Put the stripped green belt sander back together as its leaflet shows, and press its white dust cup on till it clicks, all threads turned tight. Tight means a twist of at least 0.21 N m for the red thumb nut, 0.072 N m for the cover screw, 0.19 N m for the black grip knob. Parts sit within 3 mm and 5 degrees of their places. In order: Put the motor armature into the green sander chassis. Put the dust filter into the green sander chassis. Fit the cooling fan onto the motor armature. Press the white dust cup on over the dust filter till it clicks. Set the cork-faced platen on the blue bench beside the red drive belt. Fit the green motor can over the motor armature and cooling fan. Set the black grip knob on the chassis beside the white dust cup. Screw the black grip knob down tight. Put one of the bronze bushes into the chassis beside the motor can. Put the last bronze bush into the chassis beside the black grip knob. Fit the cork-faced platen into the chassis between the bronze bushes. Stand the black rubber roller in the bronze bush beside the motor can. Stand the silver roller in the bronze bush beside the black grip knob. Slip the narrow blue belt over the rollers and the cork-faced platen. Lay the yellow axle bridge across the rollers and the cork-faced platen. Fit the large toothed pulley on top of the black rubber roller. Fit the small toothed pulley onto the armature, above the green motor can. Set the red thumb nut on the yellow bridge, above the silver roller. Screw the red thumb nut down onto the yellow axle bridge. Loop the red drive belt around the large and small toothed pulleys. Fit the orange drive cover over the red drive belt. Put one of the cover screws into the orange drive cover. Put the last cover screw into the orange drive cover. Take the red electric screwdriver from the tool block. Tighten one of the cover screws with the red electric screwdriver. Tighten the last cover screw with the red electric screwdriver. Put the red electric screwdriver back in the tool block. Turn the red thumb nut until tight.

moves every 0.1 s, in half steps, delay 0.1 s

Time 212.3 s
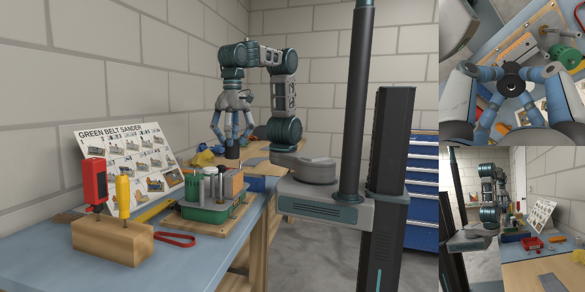C509 R508536474501600500402501519038t500470656i528500657m500527657r471500657e555470528

R469494406500464502500
R474496411500466502500
R478504429498472501500
R483514449498480501500
R489520469500488500500
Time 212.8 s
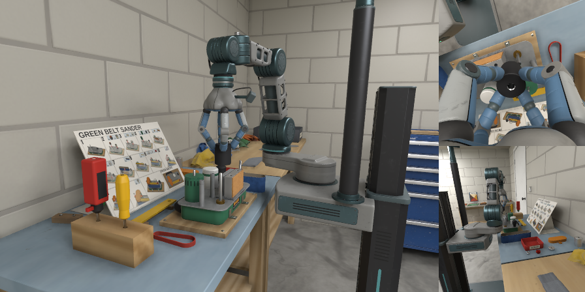C509 R501537453500600500400500491038t500470656i528500657m500527657r471500657e543473512

R494522482500494500500
hold
R502504500
hold
hold
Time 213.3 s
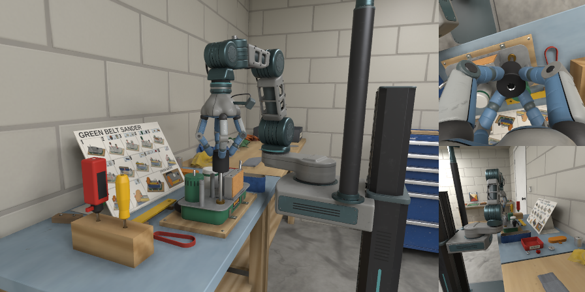C509 R500540451500600500401500488038t500470656i528500657m500527657r471500657e542473510

hold
R500502500
R499506498
R499508498500498502500
R500508500
R501508502500500500500
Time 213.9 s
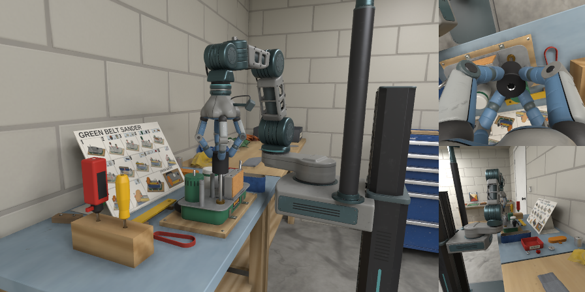C509 R500541451499600500401499487038t500470656i528500657m500527657r471500657e542473510

R501510502
R500498500500500500500
hold
hold
hold
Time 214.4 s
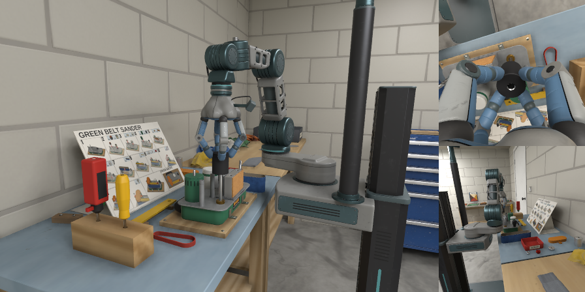C509 R500541451499600500401499487038t500470656i528500657m500527657r471500657e542473510

hold
Ri463499478r536499479
R500500502i463499478r536499479
R500502500i463499478r536499479
R502504500i463499478r536499479
R500506500i463499478r536499479
R500506500i463499478r536499479
Ri463499478r536499479
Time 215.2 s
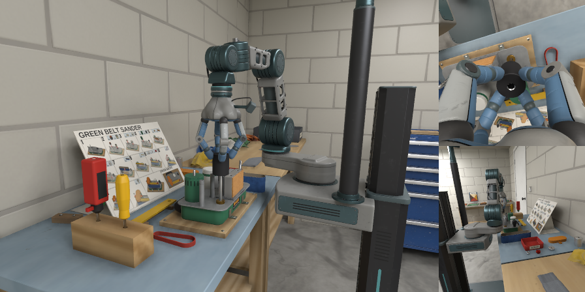C509 R500542451499600500401499487038t500470656i528500657m500527657r471500657e542473510

Ri463499478r536499479
Rt500522490i463499478r536499479
Ri463499478r536499479
R500502500i463499478r536499479
R500514500i463499478r536499480
R500530500i463499478r536499480
R500544500i463499478r536499479
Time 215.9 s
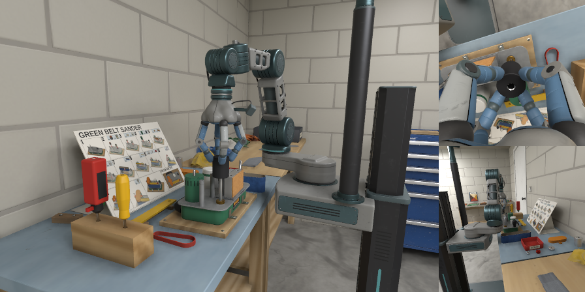C509 R500546451499600500401499487038t500470656i528500657m500527657r471500657e542474510

R500552500i463499478r536499479
R500554500i463499478r536499479
R500552500i463498478r536498479
R500540500i463498478r536498479
R500526500i463498478r536498479
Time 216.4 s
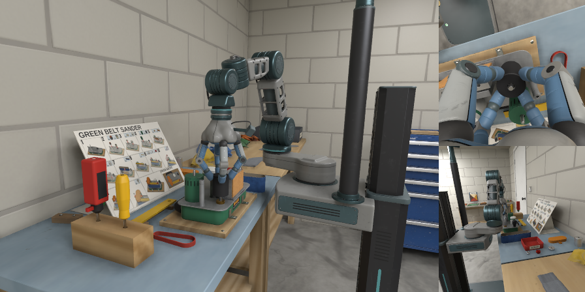C509 R500559451499600500401499487038t500470656i528500657m500527657r471500657e541475508

R500512500i463498478r536498479
Ri463498478r536498479
Ri463498478r536498479
Ri463498478m500465479r536498479
R500498500500500498500t500517493i471499485m500473486r528499486
Rt500506498i490499496m500490496r510499496
Rt500499500i501500500m500501500r499500500
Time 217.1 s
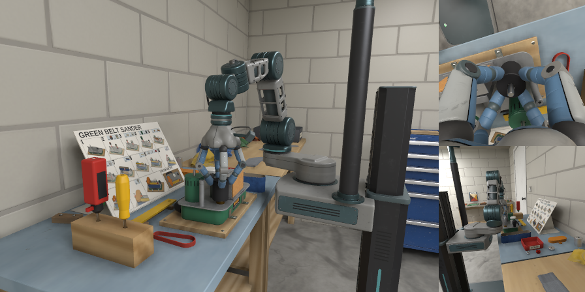C509 R500561451500600500401500487038t500470656i528500657m500527657r471500657e540476507

Rt500497500i503500500m500503500r497500500
R500500500t500497500i503500500m500503500r497500500
hold
R500496500
R500478502
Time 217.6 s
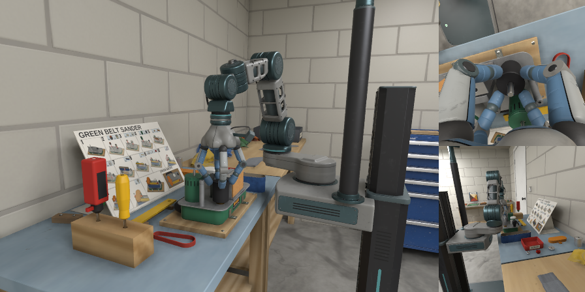C509 R500561451500600500401500487046t500466657i532500658m500531657r467500657e540476507

R499458504500502500500t500495500i507500500m500507500r494500500
R494448517500504500500m500508500
R488448534500508502500t500496501
R481464563500514502500t500498501i503500500r497500500
R473480586500518502500
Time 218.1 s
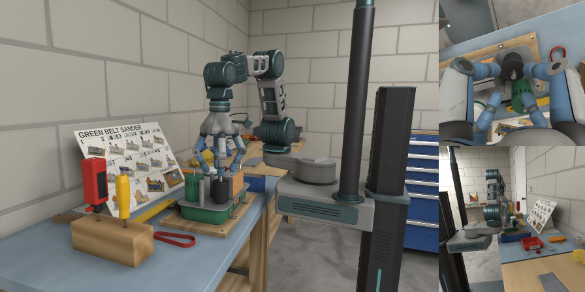C509 R498549458499600499400499493059t500461657i539500658m500539657r462500657e543473514

R467492605499522504500
R465498613499524504500
R464500615501524504500
R464502615501524504500
R462500614501526504500
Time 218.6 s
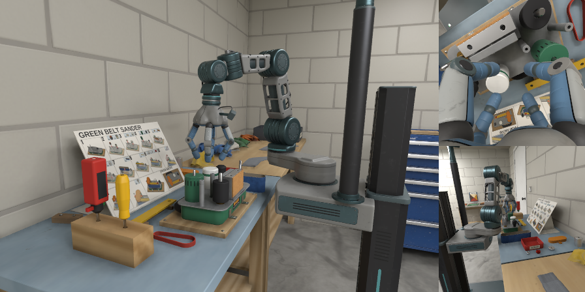C509 R489548487495600499401495514059t500461658i539500658m500539657r461500657e550471528

R464500617501526504500
R462500614501526504500
R462502614501524504500
R462502614501524506500
R464500615502526507500
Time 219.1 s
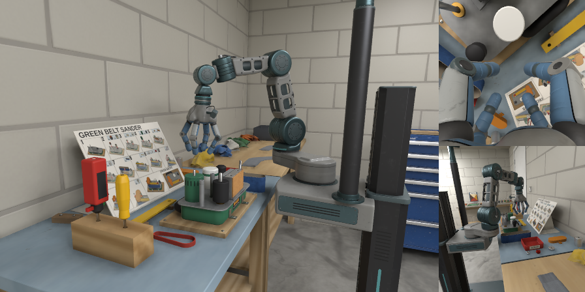C509 R479549518491600500407492536059t500461658i539500658m500539657r461500657e553471536

R464500615503526505500
R462502614503524505500
R462502616503524505500e479516528
R462500614503524505500
R464500615503526505500
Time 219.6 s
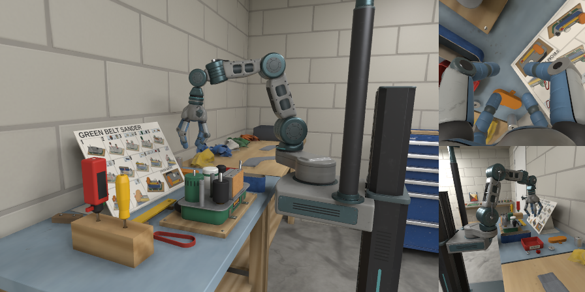C509 R470549546489599504417488554059t500461658i539500658m500539657r461500657e548474543

R463502612503526505500
R463506612503524505500
R462510614503524505500
R461518612505524505500
R461524610505524505500
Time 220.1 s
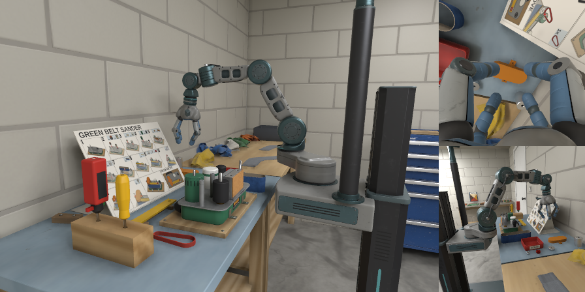C509 R461550576487599508432485572059t500461658i539500658m500539657r461500657e537480552

R463528610505524505500
R463530610505524505500
R462530608505524505500
R463528602505522505500
R469528585503518503500
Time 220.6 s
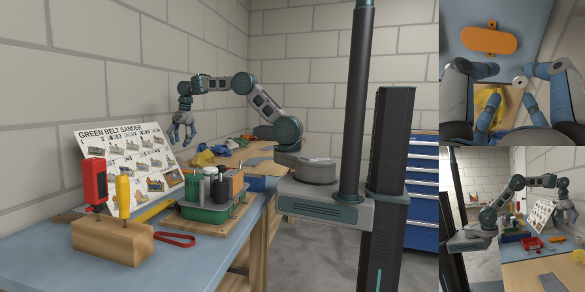C509 R451558606486598514450481584059t500461658i539500658m500539657r461500657e522493563

R476526566503516503500
R481524543503510503500
R488522524503506503500
R493514511
hold
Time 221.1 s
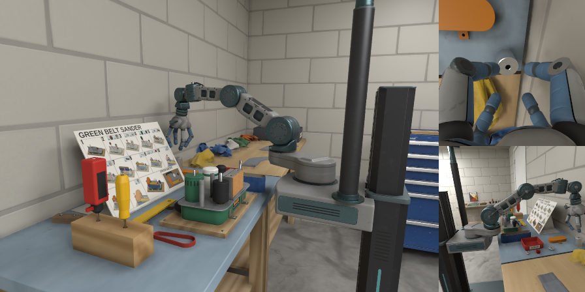C509 R447564619486598517459479589059t500461658i539500658m500539657r461500657e515502568

hold
hold
R500528498
R500556498e505518512
R500572498
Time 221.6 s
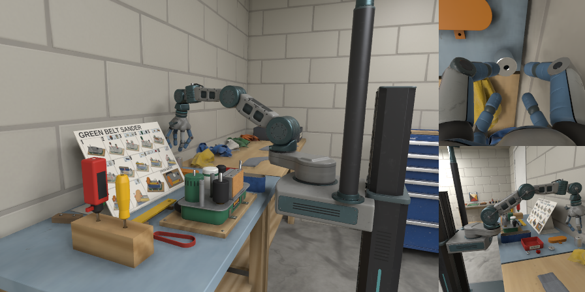C509 R447570619486597518459478589059t500461658i539500658m500539657r461500657e516503568

R500568500
R500552498
R500534500
R500516500
hold
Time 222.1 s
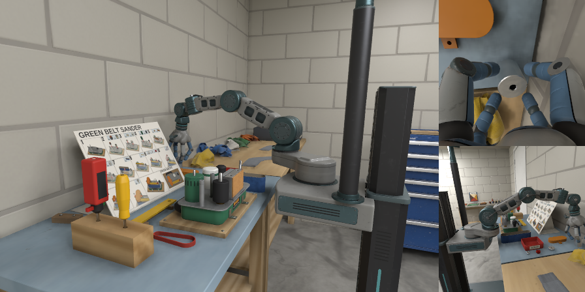C509 R447582619486597518459478589059t500461658i539500658m500539657r461500657e516507570

hold
Rt500506500i494500500m500496500r505500500
hold
Rt500506500m500496500
Rt500506500i494500500m500496500r505500500
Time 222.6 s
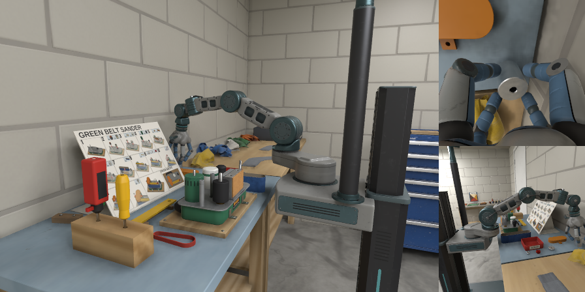C509 R447582619486597518459478589050t500466658i534500658m500536657r465500657e516507570

Rt500506500i494500500m500496500r505500500
Rt500501500m500496500
Rt500502499i498500499m500499500r501500500
Rt500511496i485500494m500485495r514500495
Rt500520491i472500486m500472487r527500487
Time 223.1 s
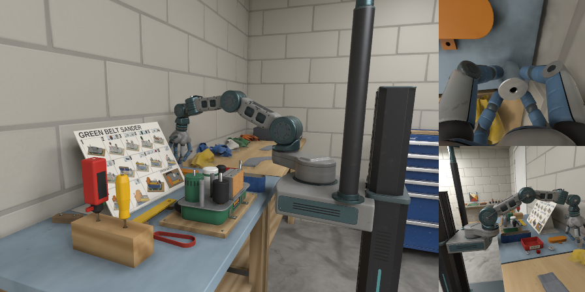C509 R447582619486597518459478589046t500469658i531500658m500534658r467500658e516507570

Rt500525487i463500478m500462479r537500479
Ri464500479
Rm500464480r535500480
Rt500523489i465500480
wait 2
R500476502499500498500
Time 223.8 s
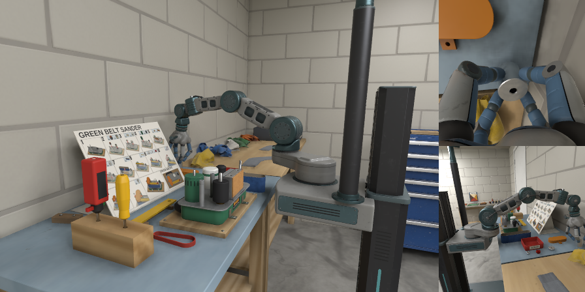C509 R447582619486597518459478589041t500472656i529500657m500532657r470500657e516507570

R500452502497500497500
R500430500497500497500
R503420495499498498500
R511428480500492500500
R523446462500486500500
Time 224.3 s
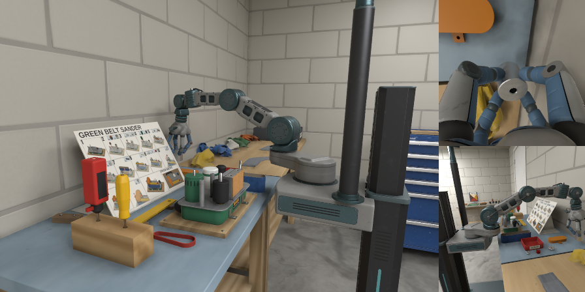C509 R447567618487598515458480588041t500472656i529500657m500532657r470500657e516502568

R539462439500478500500
R551472418500472500500
R556476402498468500500
R559476401498464500500e584444467
R559478401499464498500e582454466
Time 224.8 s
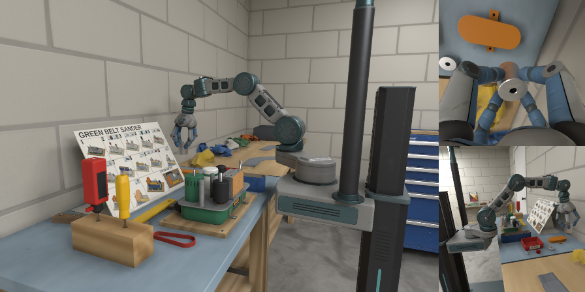C509 R458559599483598513438480576041t500472656i529500657m500532657r470500657e536484559

R561478401499464498500
R559476401498464500500
R559478401498464500500
R558478403499466498500
R558478403499466498500
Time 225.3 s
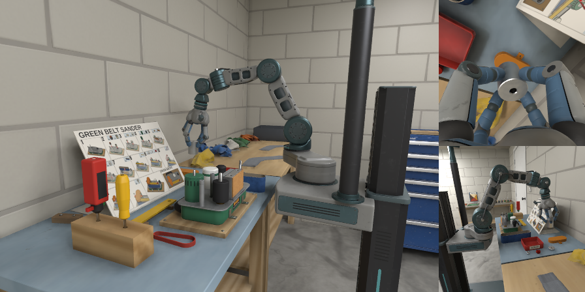C509 R474553573480598507417479552041t500472656i529500657m500532657r470500657e557474550

R557478400499464498500
R559478401499464498500
R557476400499464498500
R556476402498464500500
R556478402498464500500
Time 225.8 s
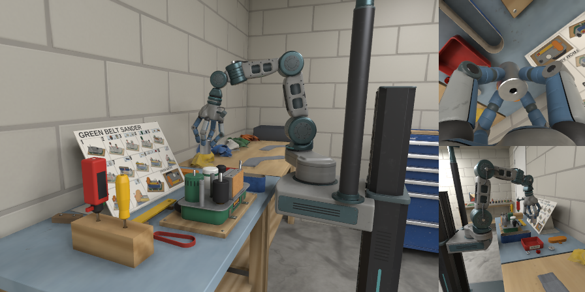C509 R490547545479598500404479520041t500472656i529500657m500532657r470500657e575469544

R559478401499464498500t500522489i465501480m499464480r535501480
R557478400499464498500
R557476400499464498500i465501480m499464480r535501480
R557476400499464498500i465501480m499464480r535501480
R556478402499466498500i465501480m499464480r535501480
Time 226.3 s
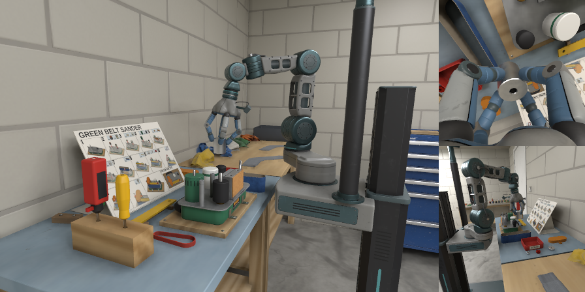C509 R504542521480598494402480492041t500472656i529500657m500532657r470500657e586469546

R553480406499468498500i465501480m499464480r535501480e505502512
R548482413498468500500t500522490i465501480m499464480r535501480
R542490428498474500500i465502480m499464480r535501480
R530500443499480498500i465502480m499464480r535502480
R519514463500486498500i465502481m499464480r535502480
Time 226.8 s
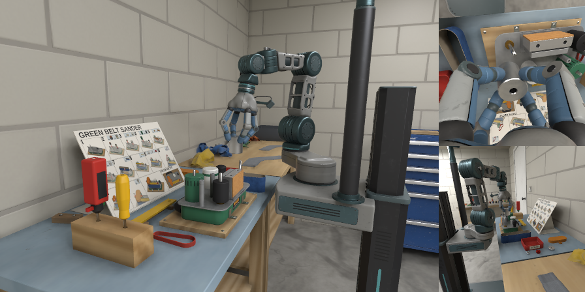C509 R517538499483598489408480467041t500472657i529500657m500532657r470500657e585469550

R511520480500492500500i465502481m499464480r535502480
R504514491i465502481m499464480r535502480
Ri465502481m499464480r535502480
Ri465502480m499464480r536502480
Ri465502480m499464480r536502480
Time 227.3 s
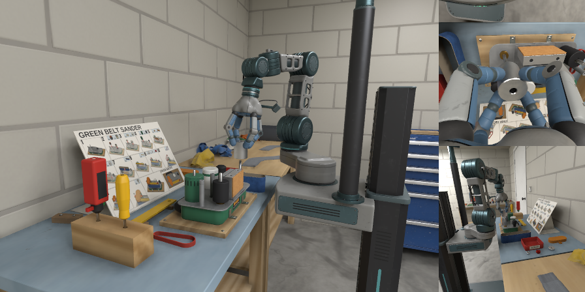C509 R519541495484598488410480462041t500472657i529500657m500532657r470500657e584469549

Ri465502480m499464480r536502480
R500504502i465502481m499464480r536502480
R500508502498500500500i465502481m499464480r536502480
R500510502i465502480m499464479r536502479
R500510502i465502480m499464479r536502479
R500510500i465502481m499464480r536502480
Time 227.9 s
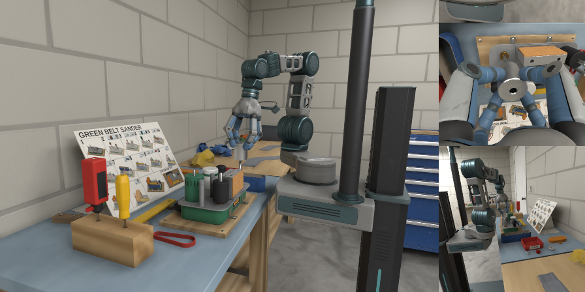C509 R519543496484598487410480462041t500472657i529500657m500532657r470500657e585469549

R500508500i465502480m499464480r536502479
R500504500i465502480m499464480r536502479
Ri465502480m499464480r536502479
Ri465502480m499464480r536502479
Ri465502480m499464480r536502479
R500502500i465502480m499464480r536502479
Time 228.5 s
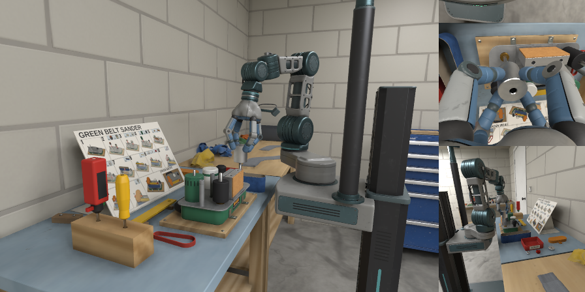C509 R519544496484598487410480462041t500472657i529500657m500532657r470500657e584469549

R500520500i465502480m499464480r536502479
R500542500i465502480m499464480r536502479
R502552500i465502480m499464480r536502479
R500552500i465502480m499465480r535502480
R500550500i465502480m499465480r535502480
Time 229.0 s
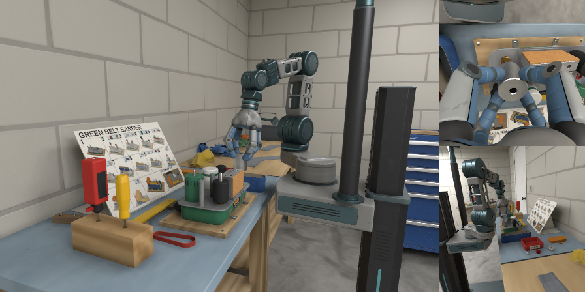C509 R519555496484598488410480462040t500472657i529500657m500531656r470500657e582469547

R500548500i465502480m499465480r535502480
R500538500i465502480m499465480r535502479
R502526500t500521490i465502480m499465480r535502479
R502512500i465502480m499465480r535502480
Ri465502480m499465480r535502480
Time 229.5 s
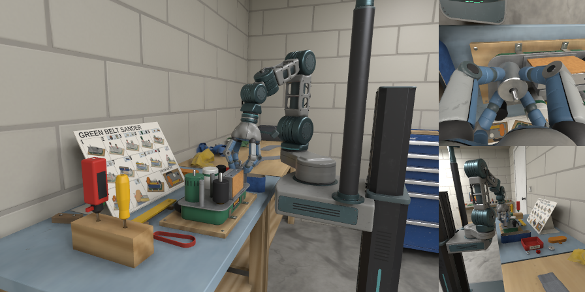C509 R519564495484598488410480462040t500472657i529500657m500531656r470500656e580469545

Ri465502480m499465480r535502480
Ri465502480m499465480r535502480
R502500500t500516493i473502486m499472486r527502486
Rt500506498i490501496m500490496r510501496
Rt500499500i501500500m500501500r499500500
Rt500497500i503500500m500503500r497500500
Rt500497500
hold
R500496500i501500500
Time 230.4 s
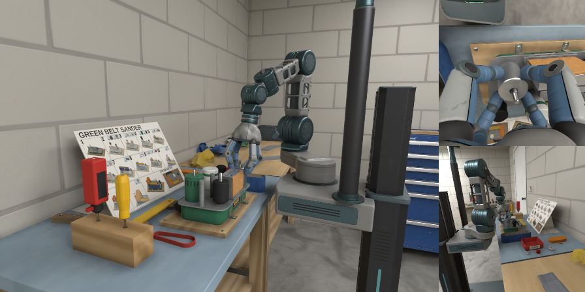C509 R519564496484598488410480462047t500469657i532500657m500535657r467500657e580469545

R498480500r501500500
R500458502
R500444508502500499500t500499500i501500500
R500440518t500493500i507500500m500505500r494500500
R500454541503500495500t500480501i519500501m500517501r481500501
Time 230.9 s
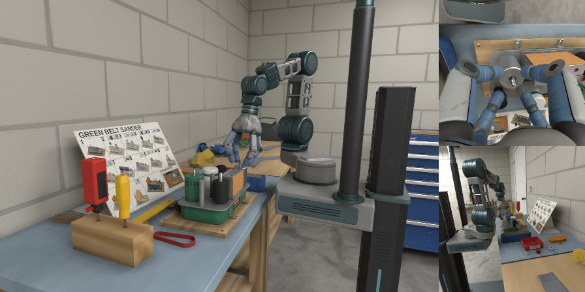C509 R519553497484598488410481462050t500467657i534500657m500536657r467500657e584469548

R503474566506500491500t500475501i525500501m500523501r474500501
R503502591509500490500t500480500i520500500
R502524605511498488500
R503536610511498488500
R504540604509500488500m500502500
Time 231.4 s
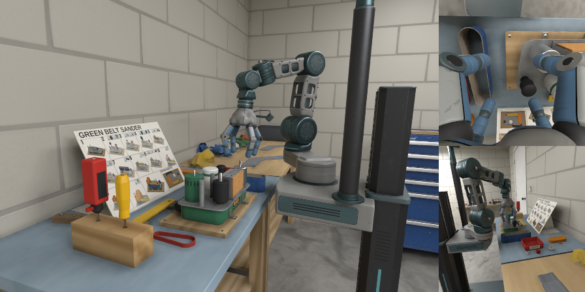C509 R520554521493600495409492460098t500441657i558500658m500558658r442500658e590469547

R504540587509500490500i501500500
R503538566508500492500
R500532543
R500524525504500499500
R501514513
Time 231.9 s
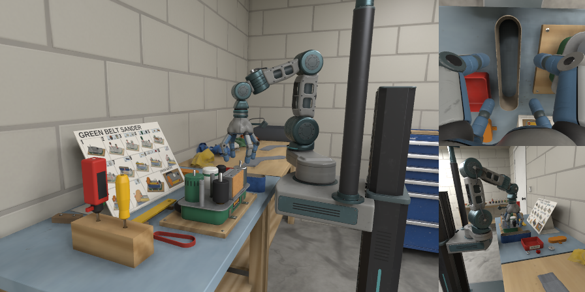C509 R521563537500600500409500459099t500441657i559500658m500559658r441500658e587469545

hold
hold
hold
hold
R500526500
R500552502
